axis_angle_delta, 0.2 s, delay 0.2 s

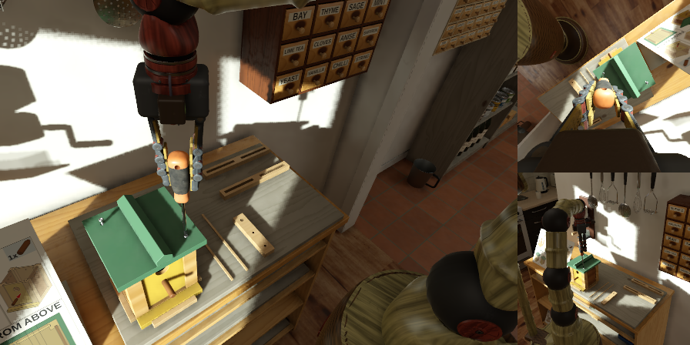R 490 179 361, 0 0 -100, 70 72 0, 31. Base. Camera 169 435 739, 41 -62 -67, -78 -62 10

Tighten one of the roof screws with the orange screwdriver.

position: -0.2 -0.1 -0.8; rotation: 0.00 0.00 -1.00 17.2; gripper: 0.0
base: 0.0 0.0 0.0
